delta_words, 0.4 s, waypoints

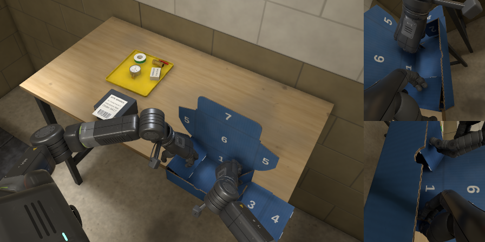R 180 968 560, 62 75 23, -33 -2 94, 0, tips 11 38 124, 25 49 124, 5 50 123, -10 43 56, -22 42 51. L -17 927 606, -20 96 19, -98 -20 1, 60, tips 15 -10 125, 23 -84 126, 6 -85 125, -10 -41 65, -22 -39 58. Base. Camera 1870, 0 77 64, 100 0 0

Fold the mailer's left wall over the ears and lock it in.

R right 2 down 2 away 2t509535482i495486494m500487493r500500500l501499501 L right 2 down 1 away 2 open 1t500500500i500500500m500498501r500500501l501500501
